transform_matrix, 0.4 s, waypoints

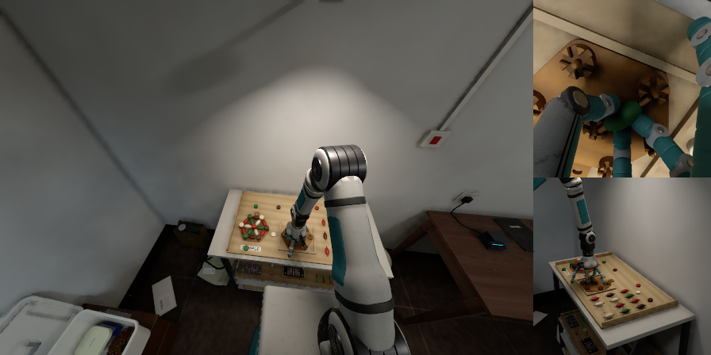R 475 94 44, 0 0 -100, 54 84 -1, 17, tips 0 -17 146, 89 -29 145, 10 14 146, -9 13 146, -89 -29 146. Base. Camera 24 196 953, 70 7 -71, 10 -99 0
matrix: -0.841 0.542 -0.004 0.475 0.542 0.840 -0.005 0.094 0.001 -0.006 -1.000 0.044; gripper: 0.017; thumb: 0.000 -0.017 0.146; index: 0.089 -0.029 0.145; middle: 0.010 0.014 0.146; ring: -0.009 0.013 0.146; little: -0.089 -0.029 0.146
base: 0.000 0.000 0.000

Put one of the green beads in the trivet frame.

matrix: -0.839 0.544 0.002 0.475 0.544 0.839 -0.005 0.093 -0.004 -0.003 -1.000 0.036; gripper: 0.002; thumb: 0.000 -0.007 0.141; middle: 0.005 0.006 0.141; ring: -0.005 0.006 0.141
